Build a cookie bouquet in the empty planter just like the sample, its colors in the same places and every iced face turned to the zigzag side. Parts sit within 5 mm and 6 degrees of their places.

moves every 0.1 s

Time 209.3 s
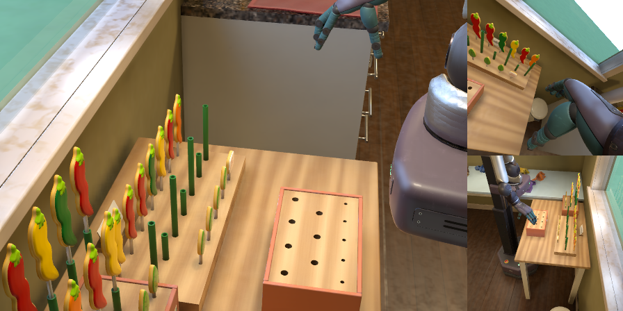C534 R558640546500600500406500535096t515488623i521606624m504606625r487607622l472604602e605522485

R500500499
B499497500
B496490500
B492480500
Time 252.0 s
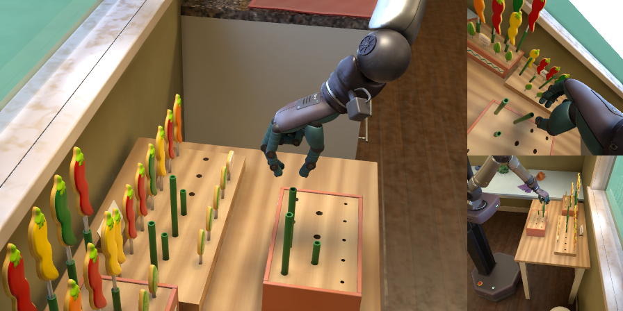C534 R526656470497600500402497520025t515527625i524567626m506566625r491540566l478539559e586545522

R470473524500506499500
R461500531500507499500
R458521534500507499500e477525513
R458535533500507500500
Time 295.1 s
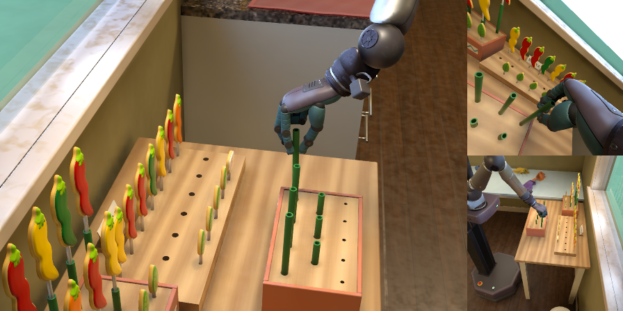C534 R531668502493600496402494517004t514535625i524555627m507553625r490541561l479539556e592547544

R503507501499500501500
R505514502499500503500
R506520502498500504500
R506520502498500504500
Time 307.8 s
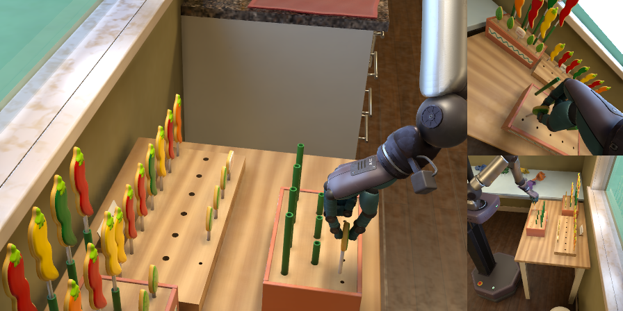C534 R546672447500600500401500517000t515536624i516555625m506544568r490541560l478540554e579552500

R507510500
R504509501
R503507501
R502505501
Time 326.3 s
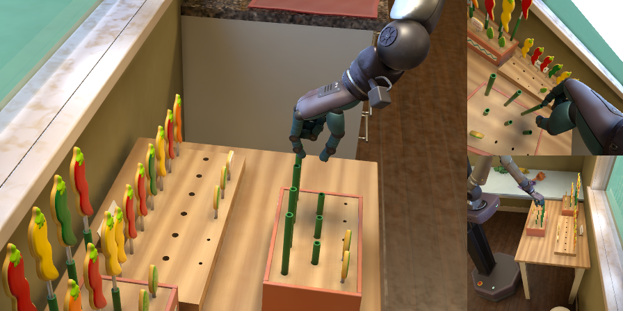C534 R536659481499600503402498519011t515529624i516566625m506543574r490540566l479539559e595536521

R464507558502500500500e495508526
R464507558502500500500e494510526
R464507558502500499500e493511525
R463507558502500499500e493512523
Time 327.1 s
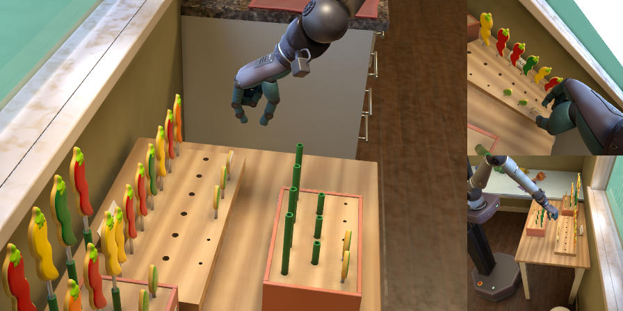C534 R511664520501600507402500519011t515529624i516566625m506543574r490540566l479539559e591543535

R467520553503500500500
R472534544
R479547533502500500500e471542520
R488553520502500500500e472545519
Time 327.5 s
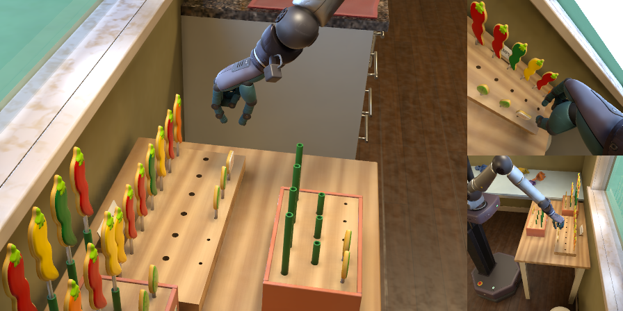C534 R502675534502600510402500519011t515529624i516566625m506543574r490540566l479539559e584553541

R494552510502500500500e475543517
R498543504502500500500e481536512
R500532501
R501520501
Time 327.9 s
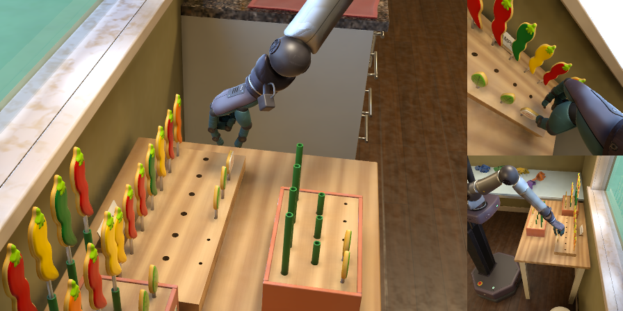C534 R501688536502599511402500519011t515529624i516566625m506543574r490540566l479539559e577565545

R502510500
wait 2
R501500500
hold
R501501500
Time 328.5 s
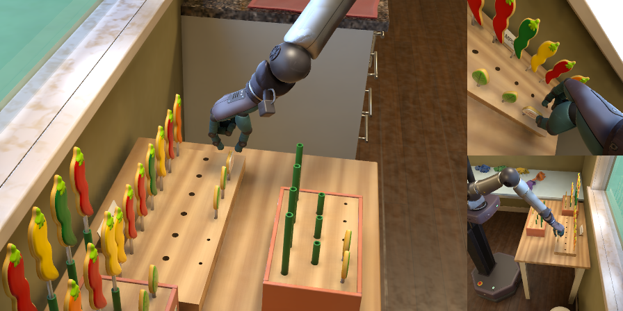C534 R501691536502599512402500519011t515529624i516566625m506543574r490540566l479539559e576567546

R500506501
R500513501
R500519501
R500522501
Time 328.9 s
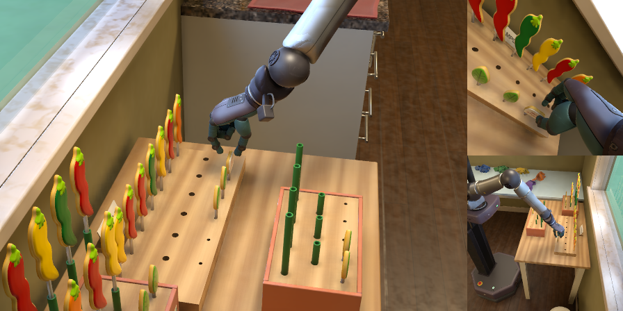C534 R501693536502599512402500519011t515529624i516566625m506543574r490540566l479539559e575570547

R501519501500500500500
R501513500
R501507500
hold
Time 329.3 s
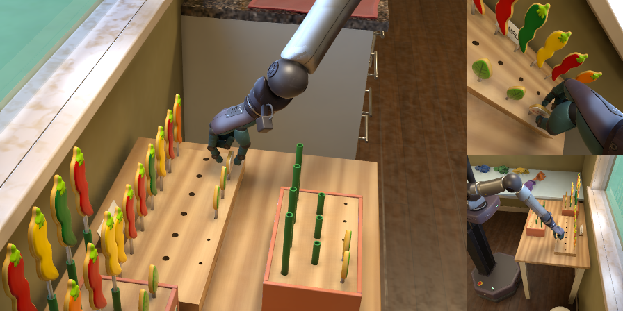C534 R501699536502599512402500519011t515529624i516566625m506543574r490540566l479539559e573575548

hold
hold
hold
Rt500505500i500496500
hold
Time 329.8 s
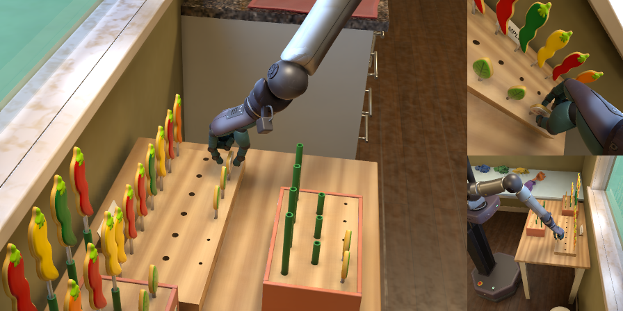C534 R501700536502599512402500519008t515531624i516564625m506543574r490540566l479539559e573575548

Ri500495500
Rt500504500i500495500
Rt500504500i500495500
Rt500504500i501495500
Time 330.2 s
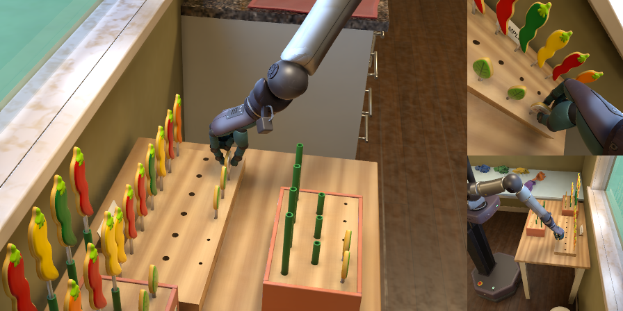C534 R501700536502599512402500519000t515536624i516558626m506543574r490540566l479539559e573575548

Rt500504500i501495500
Rt500501499i500498499
Rt500505498i500495498m500500498r500501499l500500499
Rm500500497r500500497l500500497
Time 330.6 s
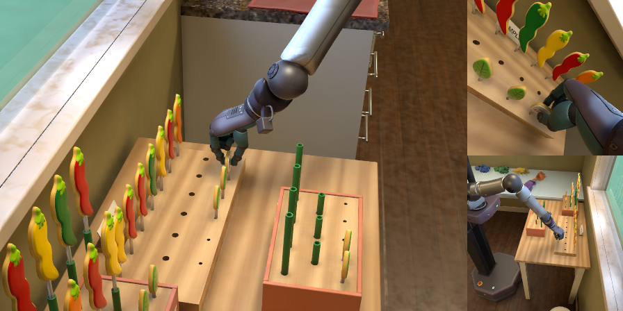C534 R501700536502599512402500519000t515536624i516556625m506544573r490540565l479539559e573575548

R501494500t501506499m500500497
R501484500i501495499m500500497r500500497l501500497
R501470500m500500497r500501498l500501498e508477494
R502457499m500500497r500501498e513465489
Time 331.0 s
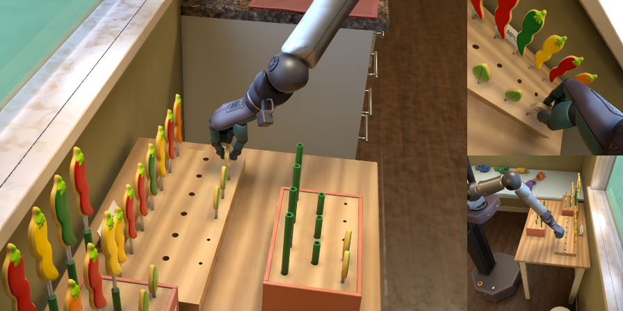C534 R501694536502599512402500519000t515537625i516556626m506544569r490540561l479540555e574572547

R504447496e518457484
R507440490e522452479
R511439480e525452477
R515442470
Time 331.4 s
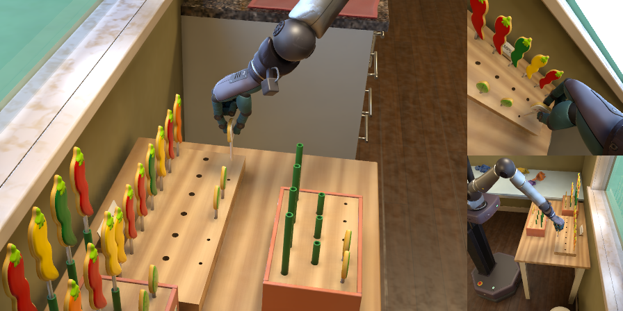C534 R502676532502599512402500519000t515537625i516556626m506544568r490541561l478540555e581557542

R520449461
R524457453500499499500
R527462448
R528466446
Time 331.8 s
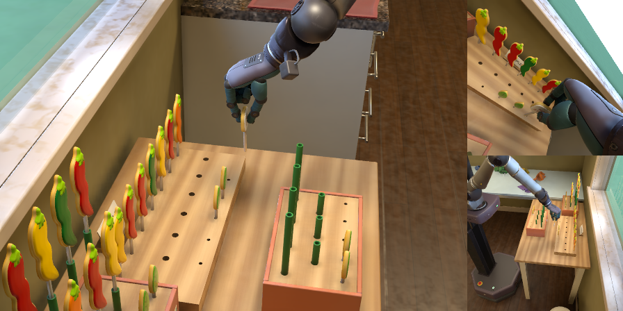C534 R509662517502599512402500518000t515537625i516556626m506544568r490541561l478540555e589545533

R529467445
R529468445
R529468445
R529468445
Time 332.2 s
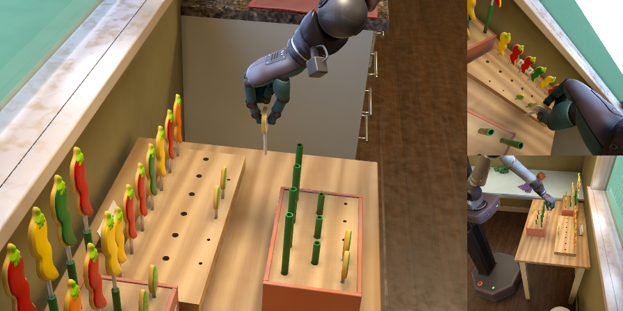C534 R518652499502599512402500518000t515537625i516556626m506544568r490541561l478540555e595537526

R530468446
R533469446
R539472451
R547477457
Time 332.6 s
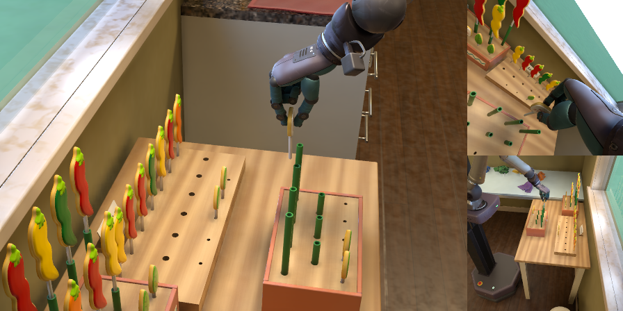C534 R528642482502599512402500518000t515537625i516556626m506544568r490541561l478540555e602532519

R555487467
R560500477
R555519486500499500500
R543539493
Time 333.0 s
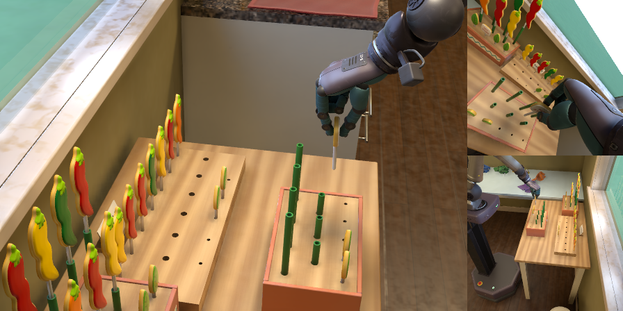C534 R545643474502599512402500518000t515537625i516556626m506544568r490541561l478540555e610528515

R527554496
R514563498
R507563499
R504557501
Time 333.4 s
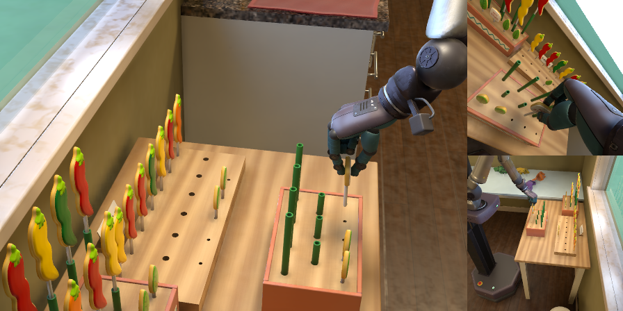C534 R550660473502599512402500517000t515537625i516556626m506544568r490541561l478540555e596535510

R503545501
R502533501
R502520501
R501511501
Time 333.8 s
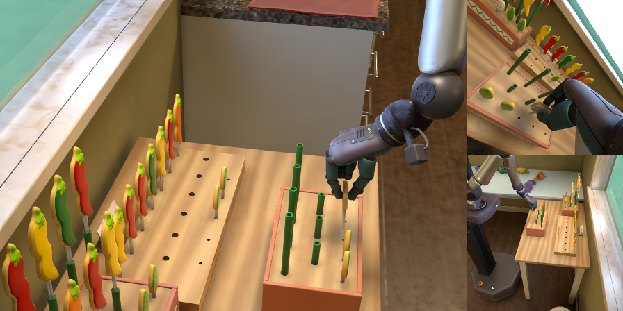C534 R550673473502599512402500517000t515537625i516556626m506544568r490541561l478540555e586544506

R501504500
hold
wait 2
R505503500
R507507500
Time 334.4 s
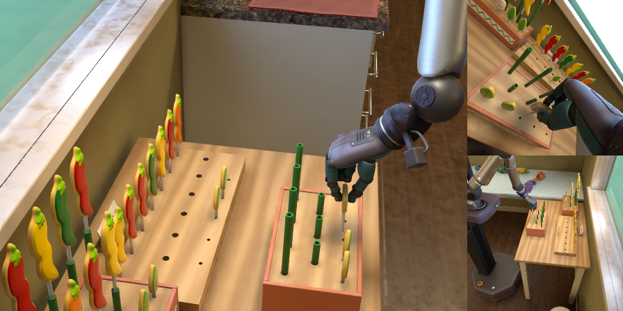C534 R550674473502599512401500517000t515537625i516556626m506544568r490541561l478540555e585545506

R508510500
R505510500
R504508501
R502507501
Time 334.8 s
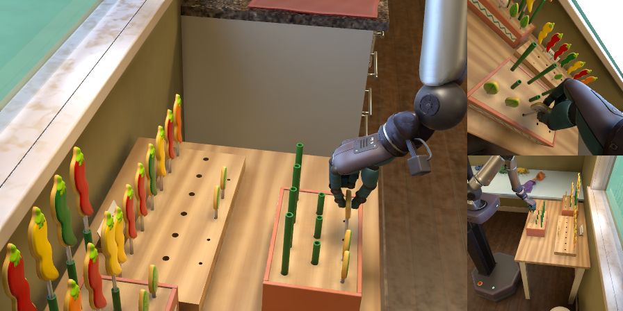C534 R552677472502599512401500517000t515537625i516556626m506544568r490541561l478540555e583547504

R502505501
R501505501
R501506500
R501506500
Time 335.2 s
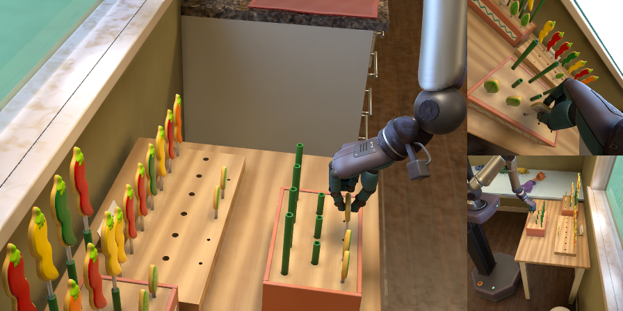C534 R552679473502599512401500517000t515537625i516556626m506544568r490541561l478540555e581549504

R502505500
hold
hold
hold
R502497501
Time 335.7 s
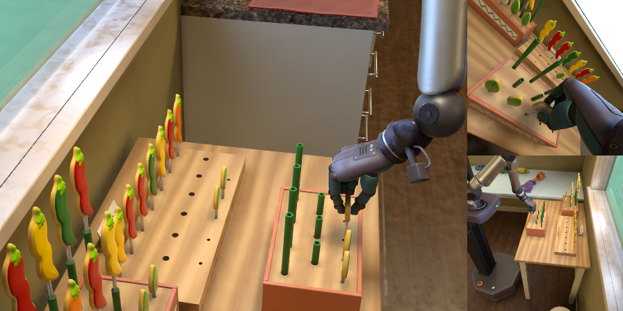C534 R552681473502599512401500517000t515537625i516556626m506544568r490541561l478540555e580550503

R501492501
R501487501
R501485501
R498488501
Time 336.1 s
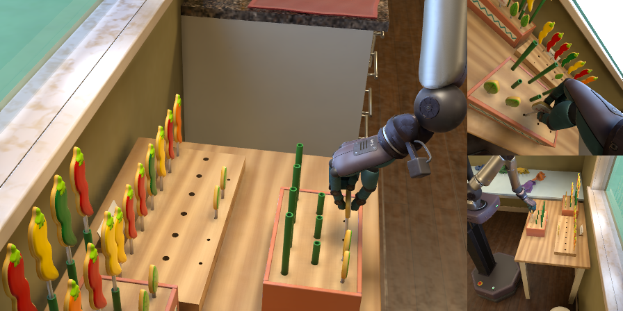C534 R552678473502599512401500517000t515537625i516556626m506544568r490541561l478540555e583547504

R495493501
R495497501500499500500
hold
hold
